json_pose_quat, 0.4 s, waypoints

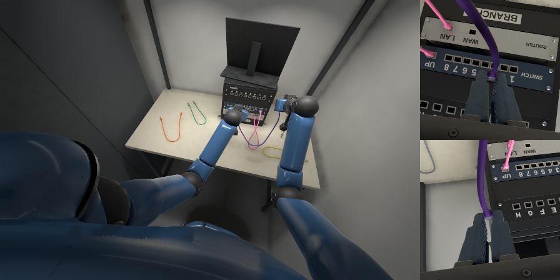R 727 -118 265, 75 17 -63, -22 97 0, 11. L 737 57 169, 85 -6 -53, 6 100 -3, 11. Base. Camera 100 23 742, 56 19 -81, 32 -95 0
{"right": {"position": [0.727, -0.118, 0.265], "rotation": [0.426, -0.101, 0.898, 0.049], "gripper": 0.011}, "left": {"position": [0.737, 0.057, 0.169], "rotation": [0.484, 0.018, 0.874, -0.027], "gripper": 0.011}, "base": [0.000, 0.000, 0.000]}

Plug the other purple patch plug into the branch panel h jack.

{"right": {"position": [0.727, -0.119, 0.264], "gripper": 0.005}, "left": {"position": [0.744, 0.059, 0.162], "rotation": [0.499, 0.031, 0.865, -0.032], "gripper": 0.005}}
